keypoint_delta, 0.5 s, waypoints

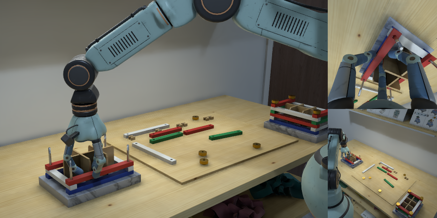R -180 446 971, 4 100 3, -66 0 75, 34, tips 0 -25 147, 21 12 146, -22 12 146. Base. Camera 514, 0 28 96, 100 -1 0

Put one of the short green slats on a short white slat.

R534428557500500495494500501t500500500i500500500m500500500
